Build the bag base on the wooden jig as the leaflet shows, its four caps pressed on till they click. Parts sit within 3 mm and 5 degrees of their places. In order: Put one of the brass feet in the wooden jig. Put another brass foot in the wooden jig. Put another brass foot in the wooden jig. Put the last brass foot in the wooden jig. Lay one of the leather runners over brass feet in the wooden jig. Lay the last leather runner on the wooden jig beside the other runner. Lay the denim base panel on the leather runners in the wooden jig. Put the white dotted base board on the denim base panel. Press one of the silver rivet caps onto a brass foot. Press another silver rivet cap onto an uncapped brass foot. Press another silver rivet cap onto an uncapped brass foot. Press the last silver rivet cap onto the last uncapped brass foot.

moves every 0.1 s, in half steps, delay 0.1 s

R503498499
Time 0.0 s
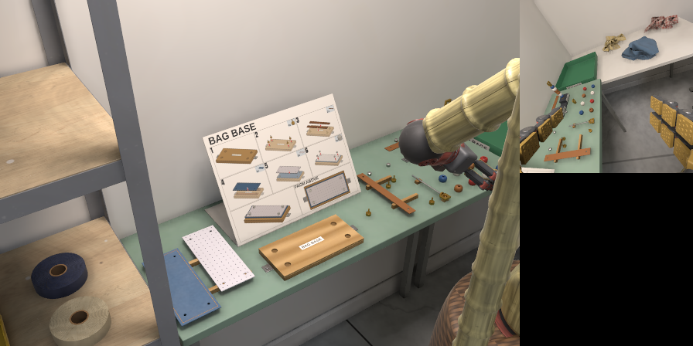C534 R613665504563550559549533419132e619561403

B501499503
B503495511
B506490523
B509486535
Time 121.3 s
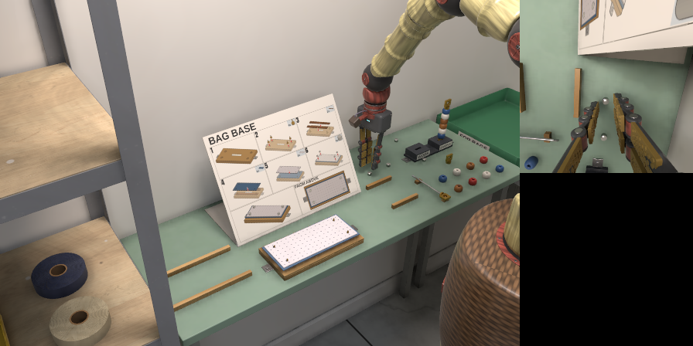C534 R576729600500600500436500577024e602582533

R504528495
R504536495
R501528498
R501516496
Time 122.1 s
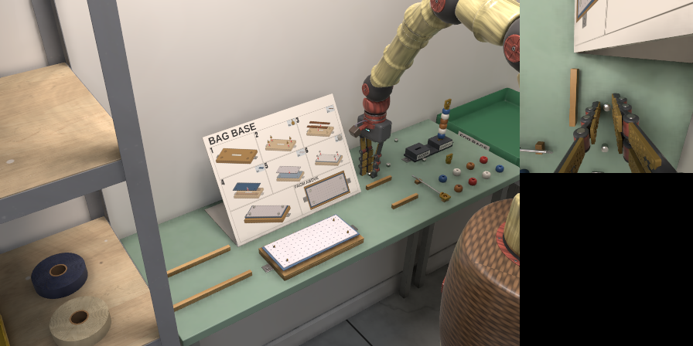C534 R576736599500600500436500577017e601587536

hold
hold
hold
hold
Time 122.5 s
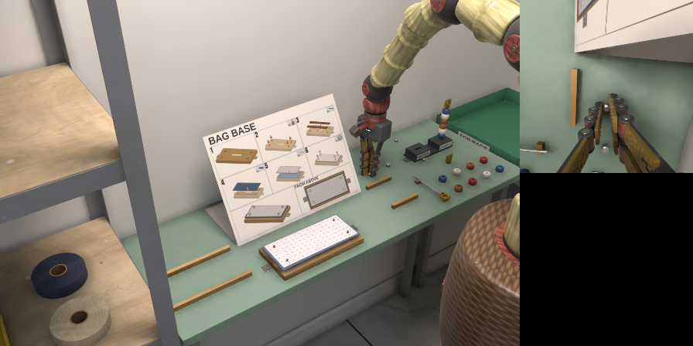C534 R576736599500600500436500577010e601587536

hold
R500470496
R499444491
R494430466
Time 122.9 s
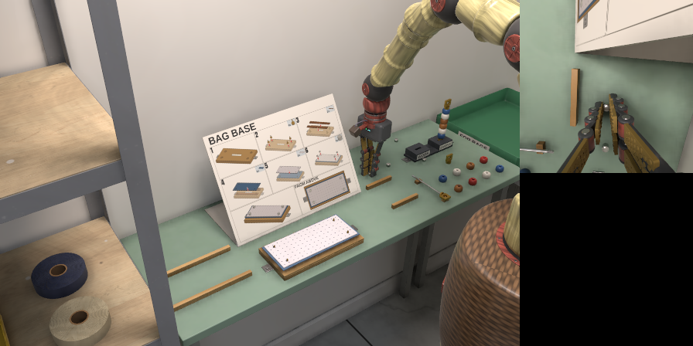C534 R576735599500600500436500577010e602586535

R489436434
R479448410
R472460401
R460476399
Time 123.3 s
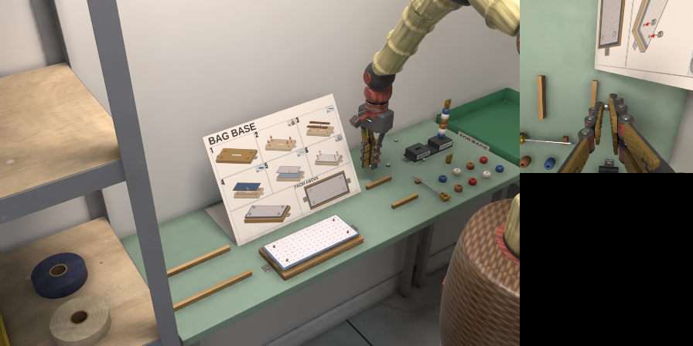C534 R573721585500600501436500577010e601570522

R450484402
R443492403
R440496406
R437502407
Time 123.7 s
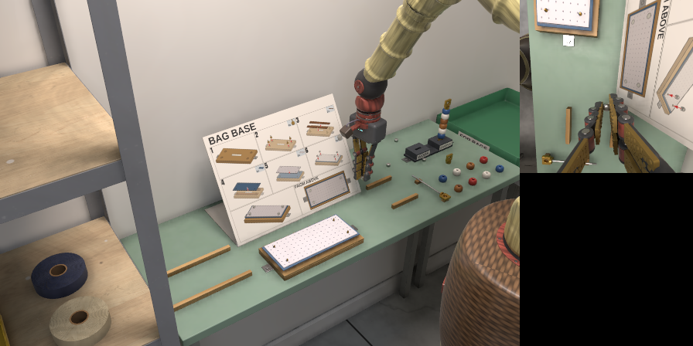C534 R562719565501600500436500577010e595565511

R434502408
R433502412
R436504415
R446506428
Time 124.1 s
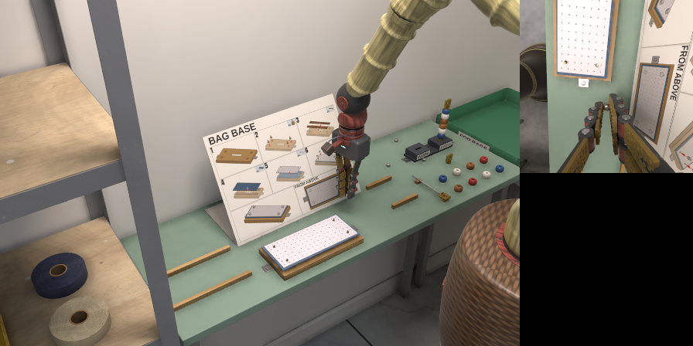C534 R548720546501600500436500577010e587564501

R461506446
R479502471
hold
hold
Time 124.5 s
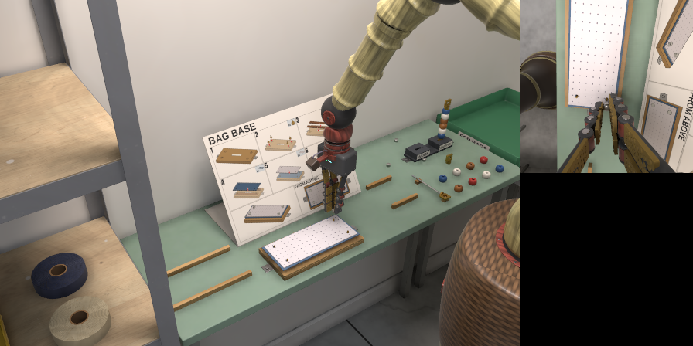C534 R541721536500600500436500577010e583564498

hold
hold
hold
R500498500
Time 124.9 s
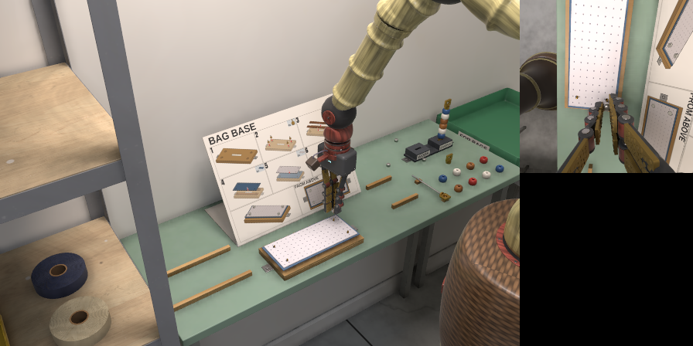C534 R541721537500600500436500577010e583564498

R502498501
hold
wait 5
R502500501
R502504501
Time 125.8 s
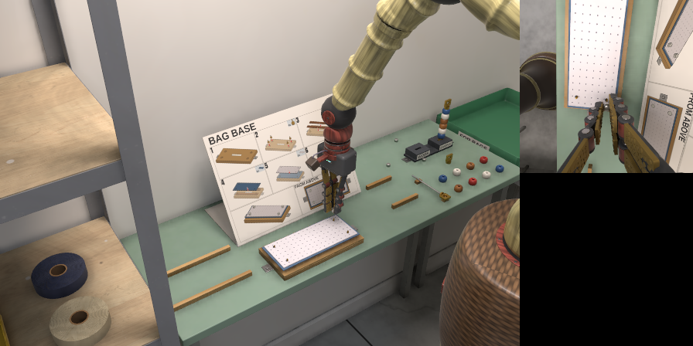C534 R541721537500600500436500577010e583564498

R503508499
R503510499
R501508498
R500508500502500501500
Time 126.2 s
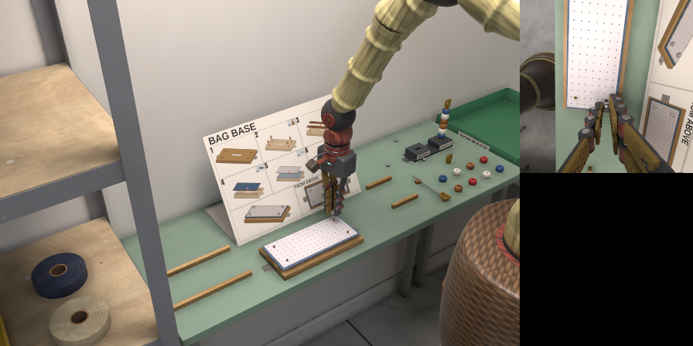C534 R541724537500600500436500577010e582566499

R502508501
R503508499
R503508499
R503508499
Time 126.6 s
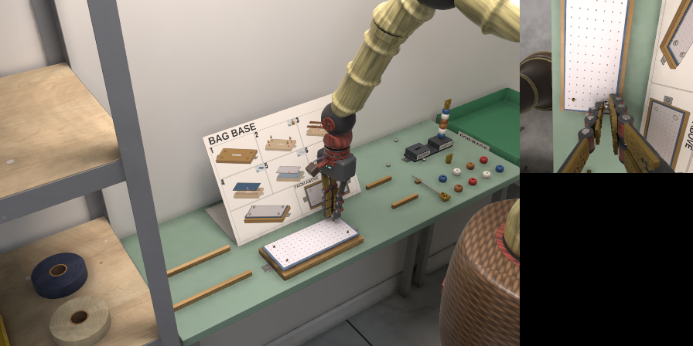C534 R541726537500600500436500577010e582567500

R503510499
R503510499
R503508499
hold
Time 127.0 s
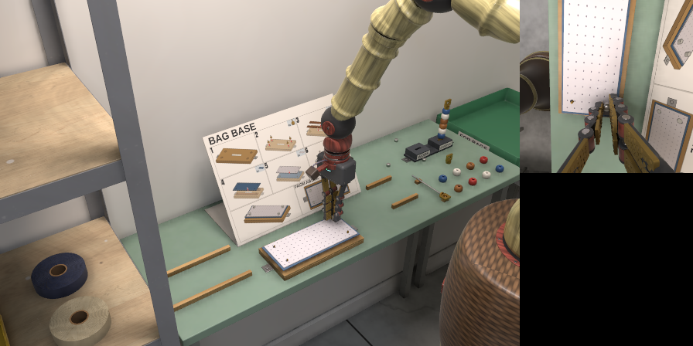C534 R541729537500600500436500577010e580569501

R503498499
hold
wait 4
R501502498
R501506498
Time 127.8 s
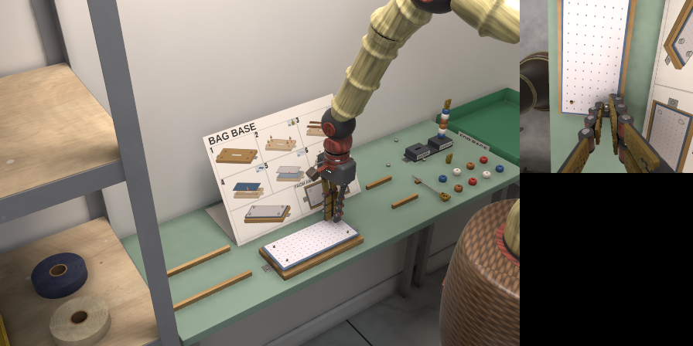C534 R541729537500600500436500577010e580569501

R503514499
R503522499
hold
R503522499
